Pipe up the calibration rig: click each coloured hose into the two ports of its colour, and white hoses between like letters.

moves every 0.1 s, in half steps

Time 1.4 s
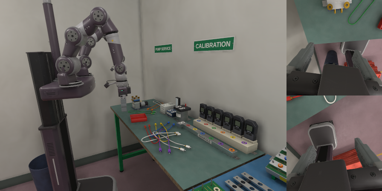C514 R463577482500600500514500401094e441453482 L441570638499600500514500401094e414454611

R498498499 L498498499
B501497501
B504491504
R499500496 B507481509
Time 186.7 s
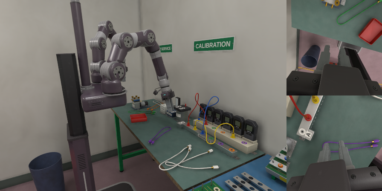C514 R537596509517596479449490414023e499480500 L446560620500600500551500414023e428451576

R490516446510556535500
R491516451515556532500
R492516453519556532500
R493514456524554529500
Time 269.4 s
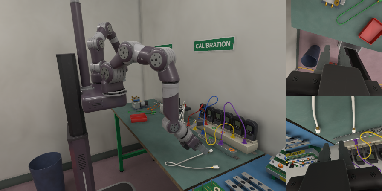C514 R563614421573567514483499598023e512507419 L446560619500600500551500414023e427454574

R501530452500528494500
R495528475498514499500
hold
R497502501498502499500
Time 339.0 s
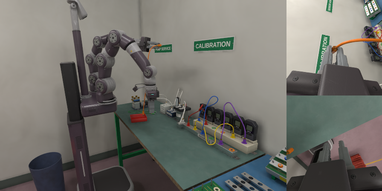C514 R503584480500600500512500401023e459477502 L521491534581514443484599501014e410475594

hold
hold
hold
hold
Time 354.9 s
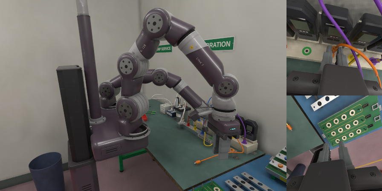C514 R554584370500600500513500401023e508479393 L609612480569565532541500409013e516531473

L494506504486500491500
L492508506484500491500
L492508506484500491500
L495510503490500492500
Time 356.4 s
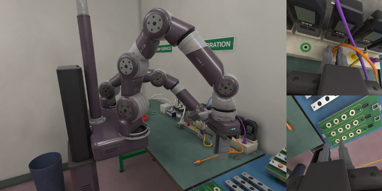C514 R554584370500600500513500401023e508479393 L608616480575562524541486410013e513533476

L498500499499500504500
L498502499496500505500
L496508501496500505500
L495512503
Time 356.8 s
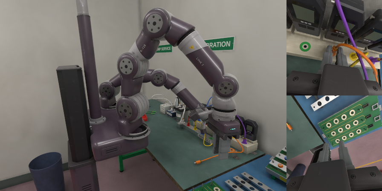C514 R554584370500600500513500401023e508479393 L608617480573565523541486410013e514533477

L497514503499500504500
L495520503
L493526502500500506500
L493532502499502508500
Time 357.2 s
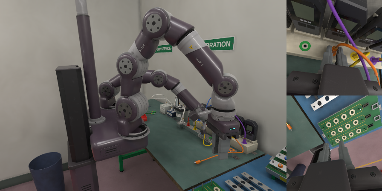C514 R553584370500600500513500401023e508479393 L608618480572565523542486410013e515534477

L491538503
L491542503497500510500
L489542503
L491534503
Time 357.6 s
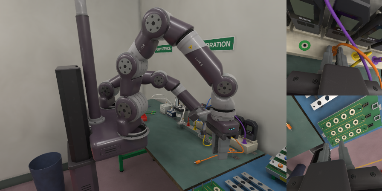C514 R553584370500600500513500401023e508479393 L608619480572565523542486410013e516536476

L491524503498502506500
L493514502497502503500
L496504501497500501500
L497496501501500498500
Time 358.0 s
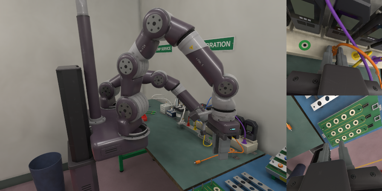C514 R554584370500600500513500401023e508479393 L608619480573565523541486410013e515535477

L497494501501500498500
hold
hold
R524498491497510491500 L498494499501500498510
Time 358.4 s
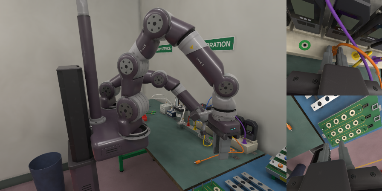C514 R554584370500600500513500401023e508479393 L608619480573565523541486410013e515535477

R555498480492522480500 L496490499
R585496471491534470500 L480478496
R607492463490540461500 L463460492
R613486463493542458500 L448432485502502501500
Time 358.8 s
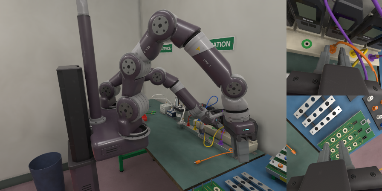C514 R571583364519598492490494401023e512481391 L604614479573564523541486410023e512529476

R614480468495540456500 L439412482504504501500
R612474472498540453500 L437402479510510501500
R614470474501538452500 L439404480516518501500
R612464478506538449500 L442412479523530499500
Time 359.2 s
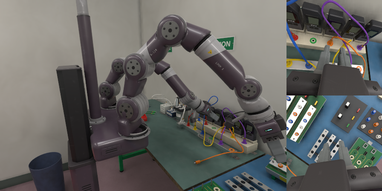C514 R596579357545587481460501408023e519485390 L592594474575562521533492406023e500509475

R609460481510536449500 L442422477530538497500
R607454487514532446500 L440430476537542497500
R607448489516532444500e516516501 L442436477541546497500e433454512
R594446491524534445500 L445444482542548495500
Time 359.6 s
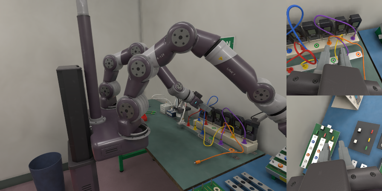C514 R619570353569568474443528422023e526490389 L580579469582556512502517401023e486496477

R582448495531534445500 L447452489542548495500
R566452492534536448500 L448458498542548493500
R551458487536536453500 L450462505545548492500
R544458483536536453500e513514500 L453468514545546490500e460470527
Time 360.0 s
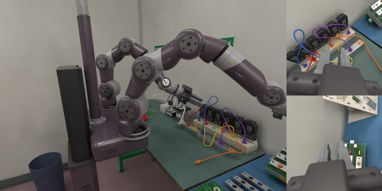C514 R634560350582547468443565450023e531495389 L570570468586550498471547417023e473490482

R537458478539536452500 L455472521546546488500
R530462474539536452500 L455478527544546487500
R525464470541538452500 L455480534547546486500
R515466467541540450500 L456482538547546484500
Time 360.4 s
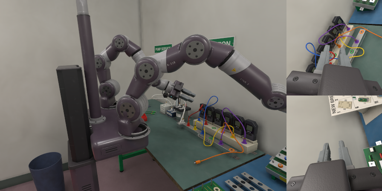C514 R642552345585529455462592487023e536499389 L560564473588545484453574451023e464485489

R507470465540538450500e501562509 L457486541545544483500e508464526
R501478465539538452500e492556506 L458488543545542483500e525456527
R493484464538538454500e492580510 L460492546548540482500e510474528
R487488462538540454500 L459492548550540481500e494486530
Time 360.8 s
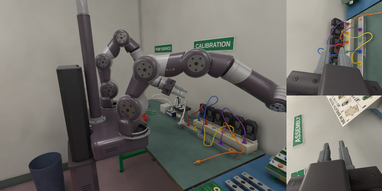C514 R643547337577515439498598521023e536512390 L552562482586542470455589495023e465478495

R476494463539540452500 L458498551550538483500
R471498465538540454500 L460496556552536483500
R468508469536540455500 L460502558554534484500
R461514470536542455500 L461504561553530486500
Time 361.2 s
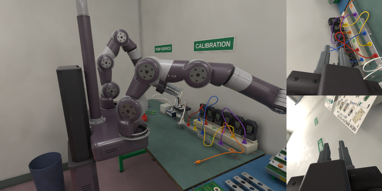C514 R638548329561511422540581542023e539518391 L543561494582544463471587539023e461478500

R456522473536544455500e506566506 L463506562554530488500e491490520
R452528478533544458500e510562508 L464508566556530491500
R451534484530544459500e513536504 L464512570556528491500e498496512
R446538491530546459500e520516504 L462514572555528493500e489498515
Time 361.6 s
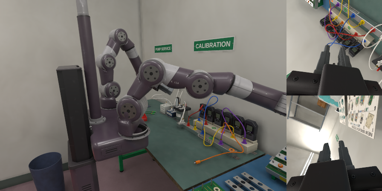C514 R628554324538516409575552541023e541528392 L536563507578552465490566575023e459476504

R442546496530548459500e520510504 L461514574556528495500e487500513
R437552505530550461500 L461514575556530495500
R434560514531554464500 L459514579556530495500
R436562523530556466500 L457516581553530498500
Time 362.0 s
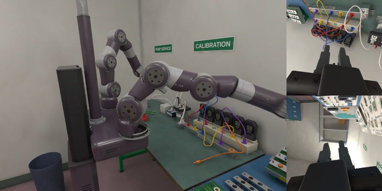C514 R616566324510531405597519516023e545531393 L528566523574561471512530595023e456476508

R437564532528556467500e520512504 L457518579551530500500
R438564541525556470500 L466514565542524501500
R440562550525556475500 L474510546529516501500
R440562560526556477500 L486504523
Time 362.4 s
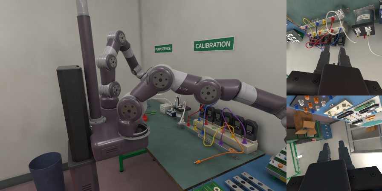C514 R603580333482550415597496477023e548534394 L521569537569569477529502596023e455477512

R441562571526558479500e515510505 L493500508504502501500
R444560581524560485500e519508506 Le501500498
R449554586523558488500e519512506
R451548591521558492500e515520507
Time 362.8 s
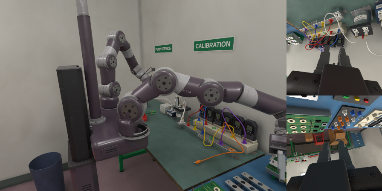C514 R592594350458567439578492438023e551536396 L520570538569569478530500595023e455477512

R457536593521556494500e510522503 L498498499e500498500
R466526577518544497500e510516503
R478514556512532502500e506508500
R486506529506518502500e504504499
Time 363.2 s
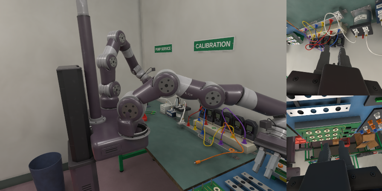C514 R585600367443574464553499415023e553539397 L520569538569569478530500595023e455477512

Re501502498
hold
hold
R497498501 B500503500
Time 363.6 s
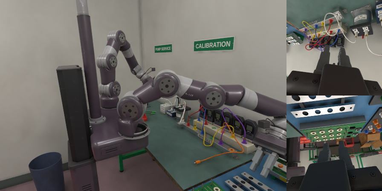C514 R584600368442574466551500414023e553539397 L520570538569569478530500595023e455477512

B500512500
B500525500
B500537500
B500548500
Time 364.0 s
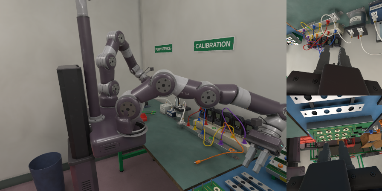C514 R581601376442574466551500414023e549539406 L516569546568570478530500595023e451477521

B499556501
B499561501
B500562500
B500562500
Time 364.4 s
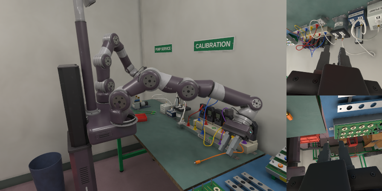C514 R570600400442574466551500414023e538539429 L505569570569569478530500595023e440477544

B500558501
B500553501
B500543500
B499532500
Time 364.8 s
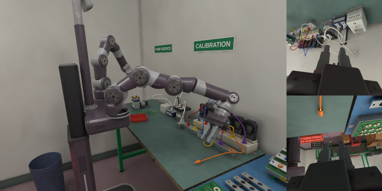C514 R560600422442574465551500414023e528539450 L495570592569569478530501595023e430477565

B499520500
hold
hold
hold
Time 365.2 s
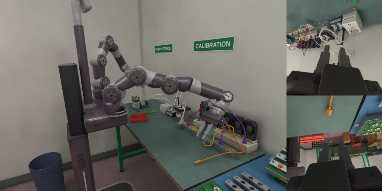C514 R558600426442574466551500414023e526539454 L493569595569569478530500595023e428477569

hold
hold
R497498503
R499516502
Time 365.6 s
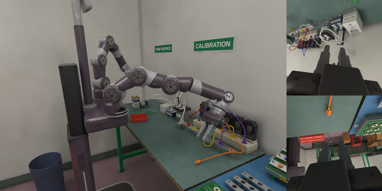C514 R558600426442574466551500414023e526539454 L493570595569569478530500595023e428477569

R505536504
R508556507e516538503
R510568509e518542504
R508560509e511546504 Le500500500
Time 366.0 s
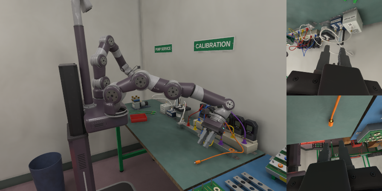C514 R560612427442574466551500414023e529547455 L493570595569569478530500595023e428477569

R504540508
R501518504
hold
R498498499
